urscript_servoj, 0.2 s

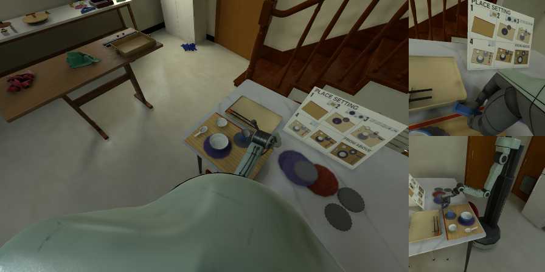R joints 15 8 106 -15 -76 52, 631 -174 57, 30 16 -94, 47 -88 0, 4, tips 20 39 148, 22 71 150, 8 54 76, -14 51 67. Torso joints 614. Base. Camera 96 21 810, 51 17 -84, 31 -95 0
servoj([0.2663, 0.1453, 1.8474, -0.2619, -1.3216, 0.9130])
rq_move(245)
set_thumb([0.020, 0.039, 0.148])
set_index([0.022, 0.071, 0.150])
set_middle([0.008, 0.054, 0.076])
set_ring([-0.014, 0.051, 0.067])
set_torso([0.614])
set_base([0.000, 0.000, 0.0000])

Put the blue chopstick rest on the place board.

servoj([0.3330, 0.1012, 1.8944, -0.1142, -1.2862, 0.7051])
rq_move(255)
set_thumb([0.021, 0.048, 0.146])
set_index([0.023, 0.062, 0.148])
set_ring([-0.014, 0.051, 0.068])
